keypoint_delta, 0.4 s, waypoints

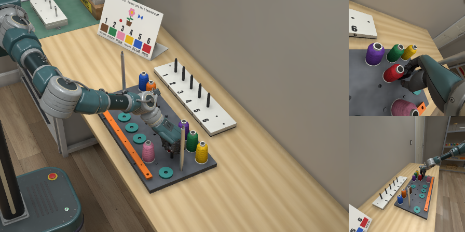R 21 1272 1253, -1 100 1, 96 1 -28, 20, tips 15 29 125, 24 64 126, 6 65 126, -10 41 66, -22 39 59. Base. Camera 2140, 2 67 75, 100 -2 0

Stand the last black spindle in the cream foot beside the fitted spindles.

R500500500514500496486500504t500508500i499491500m500491500r500500500l501500500 B500500500
